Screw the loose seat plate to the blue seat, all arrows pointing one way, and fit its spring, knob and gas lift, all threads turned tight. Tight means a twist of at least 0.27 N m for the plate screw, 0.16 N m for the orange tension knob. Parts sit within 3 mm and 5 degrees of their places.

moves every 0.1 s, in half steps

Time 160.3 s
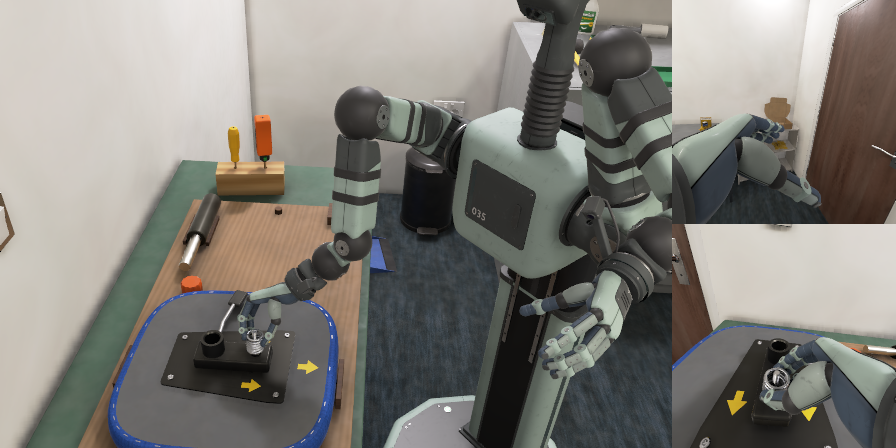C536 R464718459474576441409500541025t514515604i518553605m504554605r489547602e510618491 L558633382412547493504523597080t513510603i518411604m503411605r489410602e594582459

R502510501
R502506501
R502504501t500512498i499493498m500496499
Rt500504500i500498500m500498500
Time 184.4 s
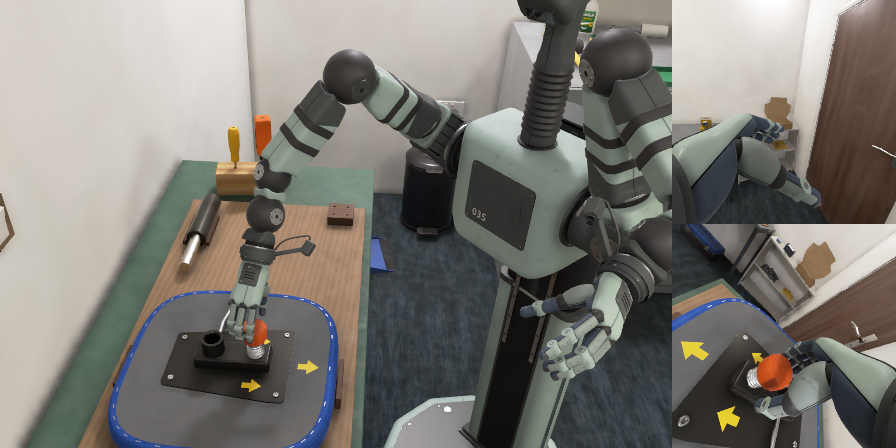C536 R465711461500600500472500404060t513504605i518578605m503577605r489575602e505607506 L558633382412547493504523597080t513510603i518411604m503411605r489410602e594582459

R469498485i499496500m500497500
R479498441m500499500r500501500
R506498447
R529498481
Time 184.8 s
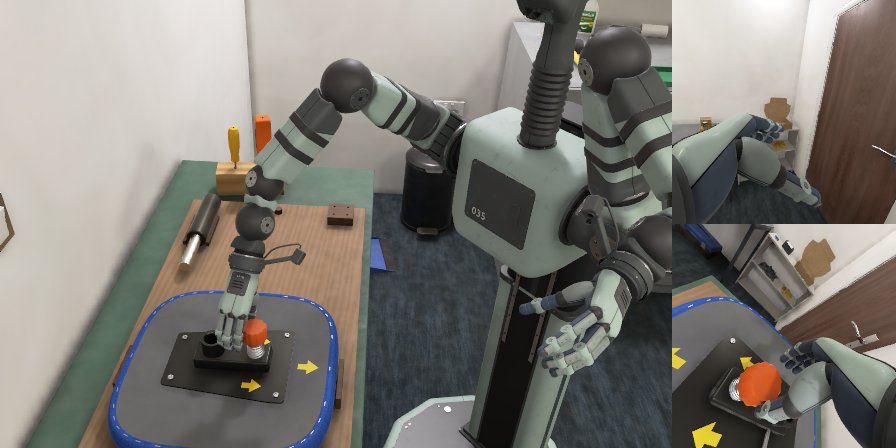C536 R462712455500600500471500404061t509500604i517574605m503574605r489575602e504611504 L558633382412547493504523597080t513510603i518411604m503411605r489410602e594582459

R530498498e516492487
Rt505506501
hold
Rt505507500
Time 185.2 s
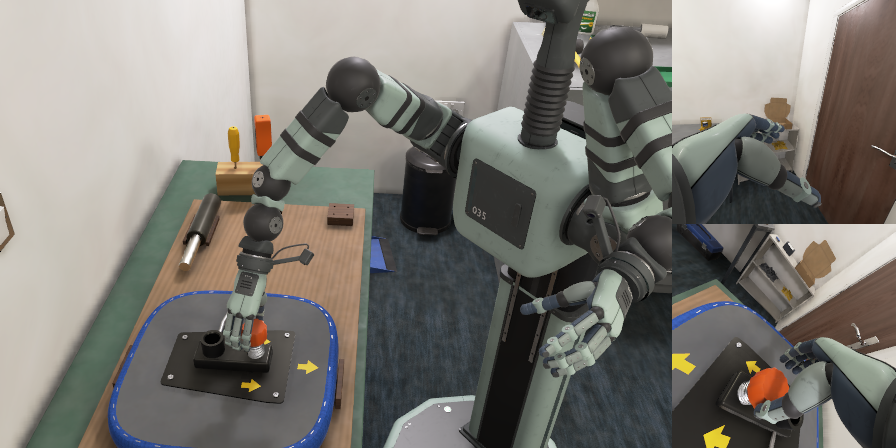C536 R465712455500600500471500404061t511500604i517574605m503574605r489575602e506609502 L558633382412546493504523597080t513510603i518411604m503411605r489410602e594581459

Rt504507500
Rt504508500
Rt503509500
R506496494
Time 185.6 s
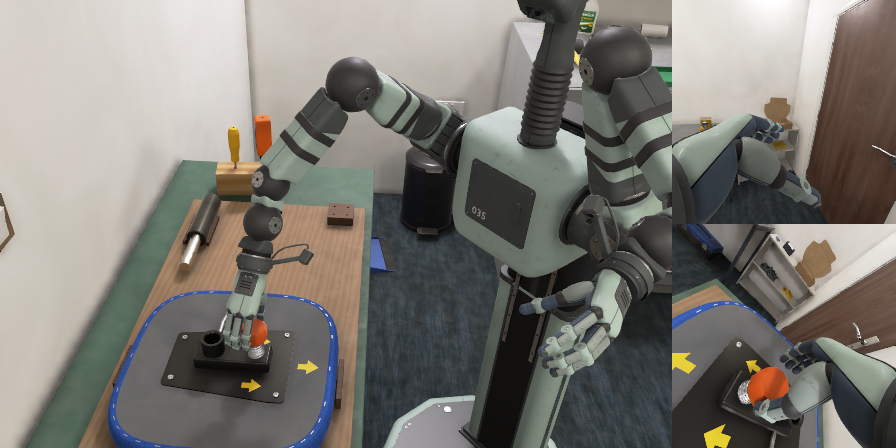C536 R465712456500600500471500404060t513502604i517574605m503574605r489575602e506609502 L558633383412546493504523597080t513510603i518411604m503411605r489410602e594581459

R517498482t502509501
R533500476498498499500
R552500508t501510501
R561502550t500510500
